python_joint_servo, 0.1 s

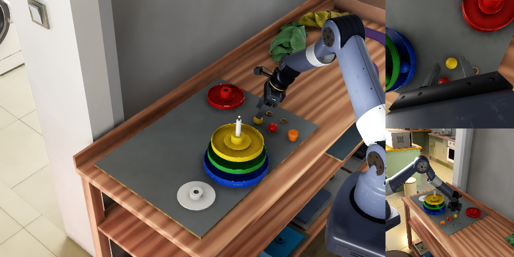R joints 41 60 72 33 41 94, 547 -319 75, 38 14 -91, 35 -94 1, 50. Torso joints 524. Base. Camera 63 1135 1280, 35 -67 -65, -89 -46 0
arm.servo_j([0.717, 1.050, 1.251, 0.577, 0.710, 1.643])
arm.gripper.move(0.050)
torso.move(0.524)
base.move(0.000, 0.000, 0.000)

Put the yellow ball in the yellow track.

arm.servo_j([0.718, 1.067, 1.250, 0.587, 0.698, 1.629])
